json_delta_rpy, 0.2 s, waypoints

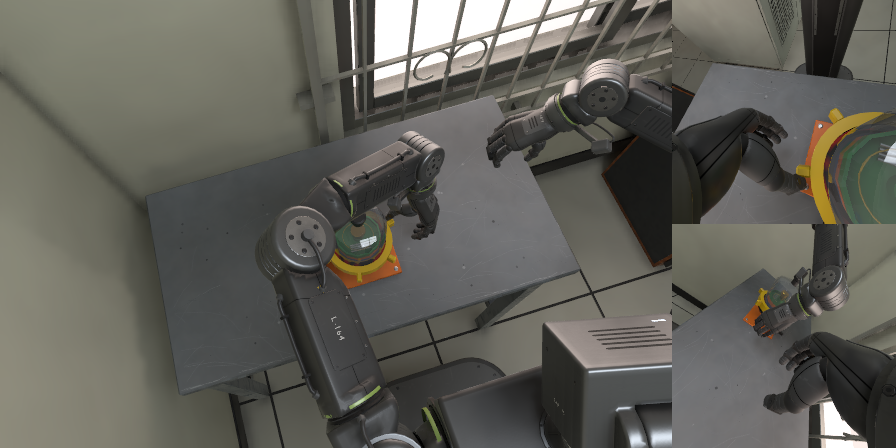R 486 -178 195, 0 0 -100, 17 99 0, 44, tips 12 11 105, 18 68 106, 3 68 105, -10 68 102, -23 70 92. L 463 35 80, 13 48 -87, 59 66 46, 55, tips 12 -5 105, 18 -73 106, 3 -73 105, -11 -74 102, -22 -73 92. Base. Camera 128 219 1044, 37 -5 -93, -29 -96 -6

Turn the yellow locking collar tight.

{"right": {"position": {"x": -0.2, "y": 0.3, "z": 0.0}, "rotation": {"roll": -0.1, "pitch": -0.1, "yaw": 0.0}, "thumb": {"thumb_x": 0.3, "thumb_y": -0.2, "thumb_z": 0.0}, "index": {"index_x": -0.1, "index_y": 0.6, "index_z": 0.0}, "middle": {"middle_x": 0.0, "middle_y": -0.1, "middle_z": 0.0}, "ring": {"ring_x": 0.0, "ring_y": 0.4, "ring_z": 0.0}, "little": {"little_x": 0.1, "little_y": -0.7, "little_z": 0.0}}, "left": {"position": {"x": -54.0, "y": 8.4, "z": -1.4}, "rotation": {"roll": 0.6, "pitch": -1.6, "yaw": -26.0}, "grip": 0.64, "thumb": {"thumb_x": 0.5, "thumb_y": -4.0, "thumb_z": 0.1}, "index": {"index_x": 0.0, "index_y": -0.6, "index_z": 0.0}, "middle": {"middle_x": 0.0, "middle_y": 0.6, "middle_z": 0.0}, "ring": {"ring_x": 0.0, "ring_y": 0.2, "ring_z": 0.0}, "little": {"little_x": -0.5, "little_y": -2.7, "little_z": -1.1}}}
